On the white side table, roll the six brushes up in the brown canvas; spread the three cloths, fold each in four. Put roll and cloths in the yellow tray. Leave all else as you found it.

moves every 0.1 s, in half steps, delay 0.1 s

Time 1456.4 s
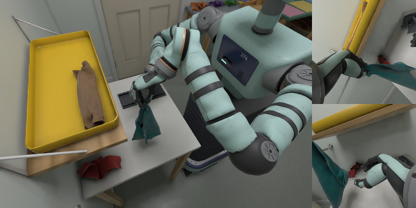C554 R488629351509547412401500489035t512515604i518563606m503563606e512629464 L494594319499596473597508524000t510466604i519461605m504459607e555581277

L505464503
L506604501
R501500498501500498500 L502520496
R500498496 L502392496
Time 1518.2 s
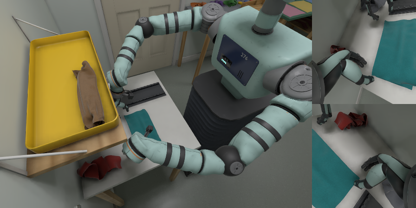C554 R465662353539592507421537451040t513513604i517565606m503566605e491593430 L487661304538592509590465476040t512487604i518435605m503435605e563622285

R513480509494496508500 L512486508504528513500
R517482511491496509500 L513494511505528512500
R523484516491496509500 L512498517504528511500
R530486521494496508500 L510500525503530513500
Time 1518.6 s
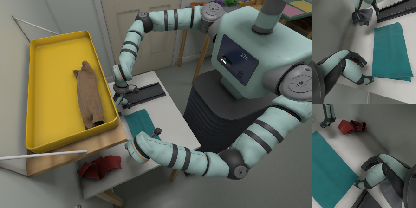C554 R467657354532595503421528446040t513513604i517565606m503566605e491591436 L489658305530595503586474455040t512487604i518435605m503435605e566624284

R534486526493496510500 L509500531504530515500
R537486529491496509500 L509500536504530513500
R541488534492496507500 L509502540504530513500
R542488537492496507500 L507504544503530513500
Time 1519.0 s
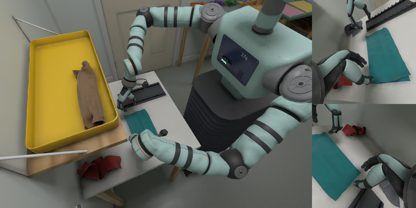C554 R474655360524597498420518442040t513513604i517565606m503566605e492589446 L490659312520598500575484436040t512487604i518435605m503435605e567628285

R544488538493496510500 L507504544503530513500
R545490536494498508500 L508504547504528513500
R545492536495498506500 L507504544504526511500
R543490535495496506500 L506504541504524511500
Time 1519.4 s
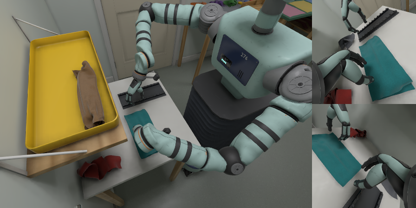C554 R483653368517598492421509440040t513513604i517565606m503566605e494589458 L491661322510599499560493420040t512487604i518435605m503435605e568631288

R538492532495496506500 L505502538502520510500
R535494529495498506500 L505502536503518508500
R530494524496498504500 L503504530504514506500e496512522
R524496519 L504502522502510505500
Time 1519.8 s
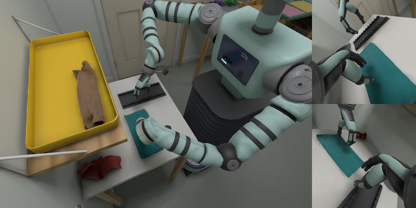C554 R491652375512599488422502438040t513513604i517565606m503566605e498589467 L491662331503600499546498411040t512487604i518435605m503435605e567633292

R517496511499498502500 L504500515500508504500
R507496504
R503498499500500500500
R503498499
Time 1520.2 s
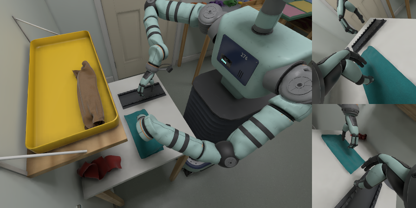C554 R494651378511599487423500437040t513513604i517565606m503566605e500589470 L491663334500600500541500409040t512487604i518435605m503435605e567635295

hold
hold
L501508503
L498520504
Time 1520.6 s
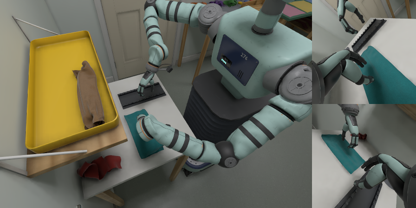C554 R495651378511598487422500437040t513513604i517565606m503566605e500589470 L491663334500600500541500409040t512487604i518435605m503435605e567635295

L498524504
L500524504
L501518503
L503514499
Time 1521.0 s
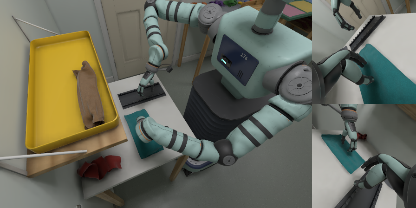C554 R494651377511598487422500437040t513513604i517565606m503566605e500589470 L490669335500600500541500409040t512487604i518435605m503435605e567637297

L503512499
L502510501500500500500
L502508501
L503506499
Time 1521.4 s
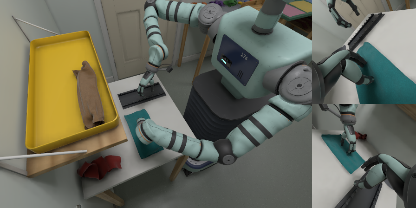C554 R494651377511598487422500437040t513513604i517565606m503566605e500589470 L490672335500600500541500409040t512487604i518435605m503435605e568637298

L503504499
hold
L503498499
hold
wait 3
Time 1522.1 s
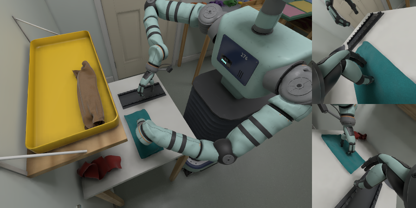C554 R494651377511598487422500437040t513513604i517565606m503566605e500589470 L490673335500600500541500409040t512487604i518435605m503435605e568638298

L503498499
L503500499
hold
L503500499
hold
Lt500497500i500503500m500503500
L503500499t500494500i500505500m500505500
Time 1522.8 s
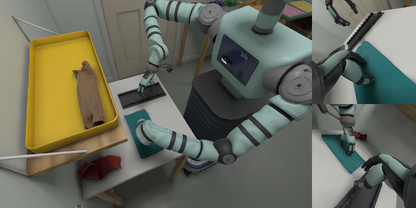C554 R495651378511598487422500437040t513513604i517565606m503566605e500589470 L490674335500600500541500409040t512487604i518435605m503435605e568638298

hold
Lt500495500i500504500m500505500
L503502499t500495500i500504500m500505500
Li500504500m500505500
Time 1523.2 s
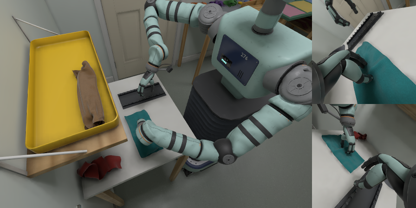C554 R495651378511598487422500437040t513513604i517565606m503566605e500589470 L490674335500600500541500409030t512482605i518440605m503440605e568638298

L503500499t500495500i500504500m500505500
Lt500495500i500504500m500505500
Lt500495500i500504500m500505500
Lt500495500i500504500m500505500
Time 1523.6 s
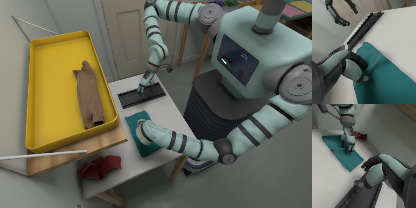C554 R495651377511598487422500437040t513513604i517565606m503566605e500589470 L490674335500600500541500409020t512478605i518445605m503446605e568638298

Lt500495500i500504500m500505500
Lt500494500i500504500m500505500
Lt501494500i500504500m500505500
Lt501494500i500504500m500505500
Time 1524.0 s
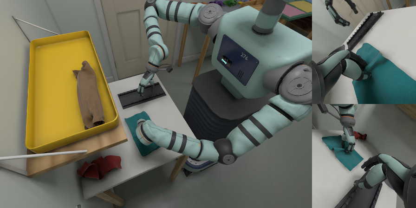C554 R495651377511598487422500437040t513513604i517565606m503566605e500589470 L490674335500600500541500409011t512473605i518449605m503451605e568638298

Lt501493499i500505500m500506500
Lt500492499i500505500m500506500
L503500499t500496499i500505500m501506499
Li500506499m501501499
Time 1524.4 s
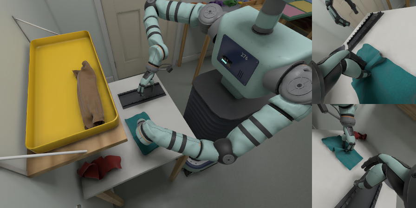C554 R495651378511598487422500437040t513513604i517565606m503566605e500589470 L490673335500600500541500409004t513470605i518453606m503456606e568638298

Li500507499
Li500506498
Li500506498
Lt501492498i499503499m500503499
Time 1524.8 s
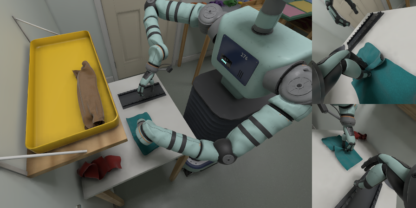C554 R494651378511598487422500437040t513513604i517565606m503566605e500589470 L490673335500600500541500409003t512472605i518457606m504455606e568638298

L503502499t501485496i499507498m500505498
Lt502480493i498511496m500507497
Lt502479492i499512495
L503500499t502478492m500507497
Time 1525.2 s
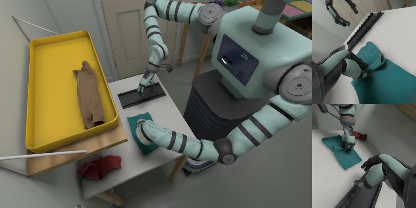C554 R495651378511598487422500437040t513513604i517565606m503566605e500589470 L490673335500600500541500409002t512471606i518458605m503456606e568638298

hold
Lm501508497
L503502499t501477492
Lm501508496
hold
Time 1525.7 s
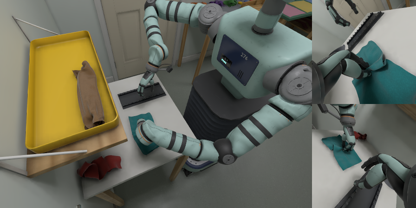C554 R495651378511598487422500437040t513513604i517565606m503566605e500589470 L490673335500600500541500409001t514471606i522460605m504456606e568638298

hold
L504500500m500509496
hold
L503502499
hold
L503500499
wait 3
L503502499
Li494510495
L503500499
hold
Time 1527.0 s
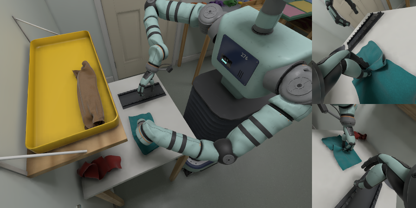C554 R495651378511598487422500437040t513513604i517565606m503566605e500589470 L490673335500600500541500409001t513471606i522459605m503456606e568638298

Li496512495
hold
Li499514494
Lt504477492
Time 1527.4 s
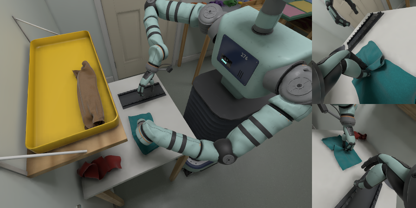C554 R495651378511598487422500437040t513513604i517565606m503566605e500589470 L490673335500600500541500409001t511471606i515458605m503456606e568638298

hold
L503496499
hold
L503494499
L503486499
L502480501
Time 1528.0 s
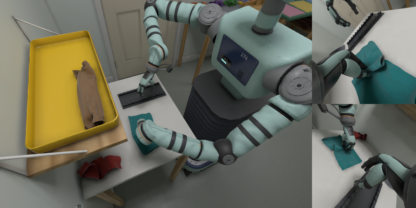C554 R494651377511598487422500437040t513513604i517565606m503566605e500589470 L490673335500600500541500409001t510471606i514458605m503456607e568638298

L502478501
L503476499502500501500
L504472497504500502500
L504468497505500503500
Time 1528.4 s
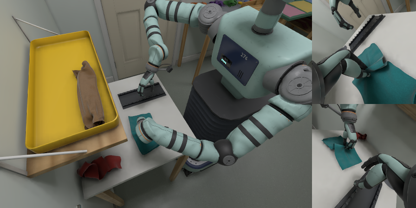C554 R494651378511598487422500437040t513513604i517565606m503566605e500589470 L490669335500600500541500409001t510471606i514458605m503456607e567637297

L504466497507500504500
L504464497507500504500
L505464498508500502500
L505464498510500503500
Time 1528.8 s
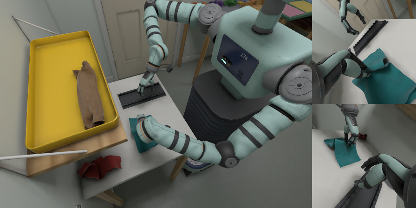C554 R494651377511598487422500437040t513513604i517565606m503566605e500589470 L491662335497600505541506409001t510471606i514458605m503456607e568636294

L504466497509500504500
L504466496511500505500
L505468494513500506500
L508468493515500505500
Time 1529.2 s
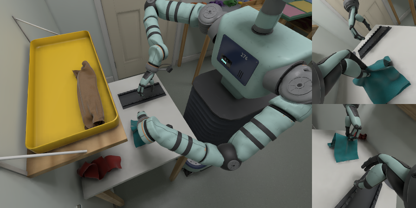C554 R494651377511598487422500437040t513513604i517565606m503566605e500589470 L491655334494599512541513410001t510471606i514458605m503456607e568635292

L510468489519500507500
L512468486520500510500
L511468483521500511500
L510470485524500510500e516516504
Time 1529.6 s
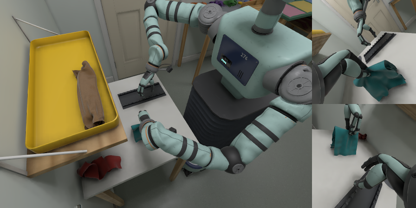C554 R494651377511598487422500437040t513513604i517565606m503566605e500589470 L492648333489596525540527412001t510471606i514458605m503456607e572636290

L512474486522500509500
L511478487521500508500
L508480488516500508500
L506486492513500506500
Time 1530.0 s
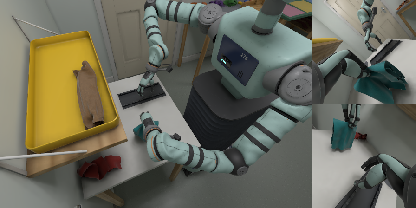C554 R495651377511598487422500437040t513513604i517565606m503566605e500589470 L494642330482590541537545418001t510470606i514458605m503456607e576639290

L506492496
hold
hold
hold
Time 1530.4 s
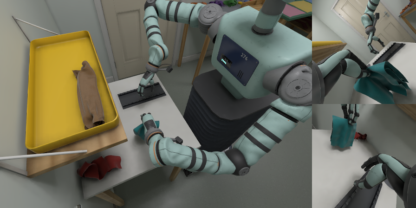C554 R495651377511598487422500437040t513513604i517565606m503566605e500589470 L495641329479587546536550421001t510470606i514458605m503456607e577640290

hold
hold
hold
hold
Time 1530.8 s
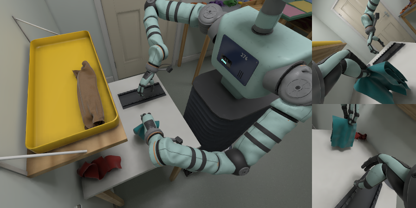C554 R494651377511598487422500437040t513513604i517565606m503566605e500589470 L495641329480587545536550421001t510470606i514458605m503456607e577640290

hold
hold
hold
hold
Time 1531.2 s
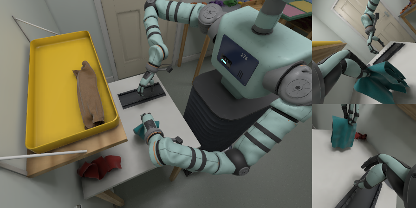C554 R495651377511598487422500437040t513513604i517565606m503566605e500589470 L495641329480587545536550421001t510470606i514458605m503456607e577640290

hold
hold
hold
hold
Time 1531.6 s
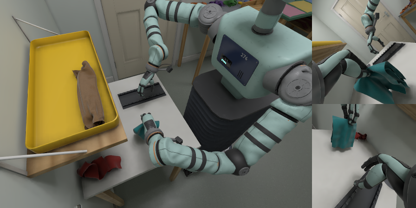C554 R495651377511598487422500437040t513513604i517565606m503566605e500589470 L495641329480587545536550421001t510470606i514458605m503456607e577640290

hold
hold
hold
hold
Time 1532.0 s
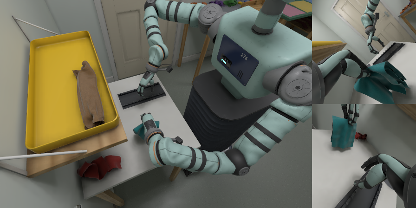C554 R495651377511598487422500437040t513513604i517565606m503566605e500589470 L495641329480587545536550421001t510470606i514458605m503456607e577640290

R504498497 L504504496504500502500
R504498493 L507514490507500504500
R505496489498498499500 L512520486511500505500
R507496486 L513524482513500506500
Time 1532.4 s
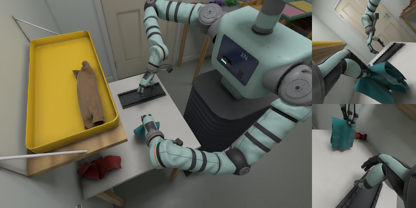C554 R495651377511598487422500437040t513513604i517565606m503566605e500589469 L495642328478585548535552422001t510470606i514458605m503456607e578642290

R508496484498500499500 L514526480513500506500
R509496482499500497500 L513524478511500505500
R510498480499498497500 L514520476511500505500
R508498479496498498500 L515518474510500503500
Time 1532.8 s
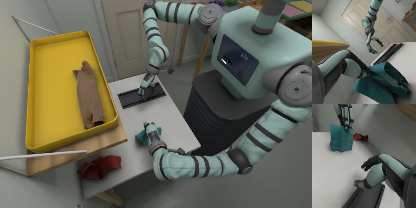C554 R496651373513598486423501436040t513513604i517565606m503566605e498590467 L498648324475579555533561428001t510470606i514458605m503456607e583645292

R508498479496498498500 L514516471510500503500
R512496477 L515516470509500504500
R512496477498498499500 L515516470507500504500
R510498476496498498500 L515516470505500503500
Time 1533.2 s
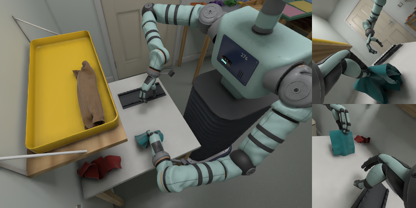C554 R498651368514598484424500435040t513513604i517565606m503566605e497592463 L501652318472574561531567433001t510470606i514458605m503456607e586647291

R511498474496498498500 L517518470505500503500
R512496475496498498500 L517522470505500503500
R512496477497498496500 L515524470504500502500
R510498476497498496500 L515526470504500502500
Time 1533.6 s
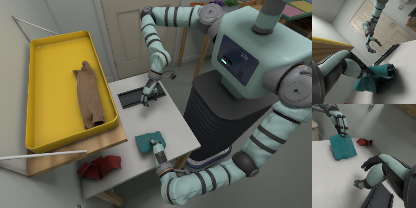C554 R500651363516597482425500434040t513513604i517565606m503566605e495595458 L504657311471570565529571436001t510470606i514458605m503456607e589647290

R511498474496498498500 L515526470504500502500
R510496476496498498500 L515526470
R511496479496496498500 L516524472502500501500
R511498479 L515520474504500502500
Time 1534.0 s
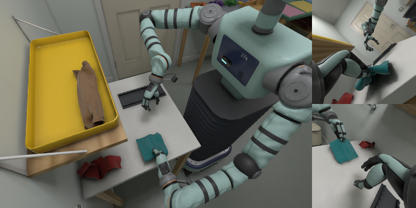C554 R502651357519596481426501433040t513513604i517565606m503566605e494597453 L507664304470568567528573438001t510470606i514458605m503456607e590646288

R510498480498498499500 L512518475504500502500
R507496481 L512518477504500502500
R507496481496498498500 L513518478504500502500
R508498484 L513518478505500503500
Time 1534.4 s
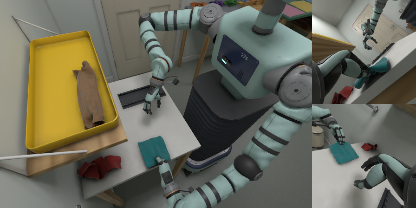C554 R503651352520596480427500431040t513513604i517565606m503566605e493598449 L509669298469566569527575440001t510470606i514458605m503456607e589645287

R508498488e496500485 L510514480
R505498489498500499500e497496487 L509512482504500502500
R504498491e498498490 L509510487
R505496494e499502493 L506504492502500501500
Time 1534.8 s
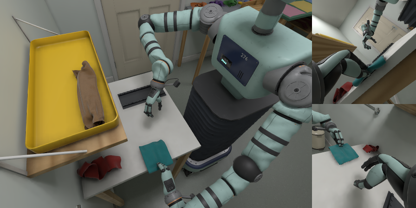C554 R505652349521595478428500431040t513513604i517565606m503566605e493598446 L511673293468562571526578443001t510470606i514458605m503456607e587643285

hold
hold
L504496502
hold
